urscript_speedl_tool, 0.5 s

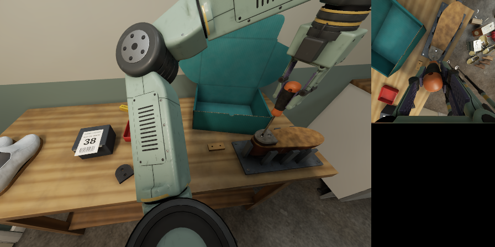R 262 198 290, 2 100 3, 52 1 -86, 33. Base. Head -4 46. Camera 499, 0 72 69, 100 0 0

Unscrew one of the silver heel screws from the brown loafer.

speedl(in_tool([-0.006, -0.001, -0.001, -0.01, 0.00, -2.19]), a=5)
rq_move(205)
set_base([0.000, 0.000, 0.000])
set_head([0.00, 0.00])
